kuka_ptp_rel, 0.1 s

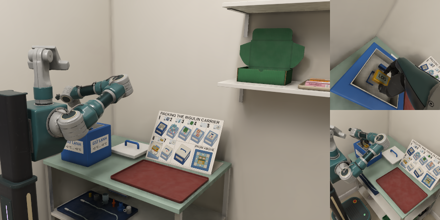R joints 112 0 -97 109 73 -87 107, 417 179 205, -1 0 -100, 100 5 -1, 18, tips 15 24 124, 15 69 125, 6 45 63, -10 43 56, -22 42 50. Torso joints 624. Base. Camera -716 -1089 677, 83 52 -22, 54 -84 2

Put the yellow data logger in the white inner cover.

PTP_REL {A1 -0.31, A2 -0.02, A3 -0.32, A4 0.10, A5 -0.41, A6 0.15, A7 0.22}
GRIP(3.2)
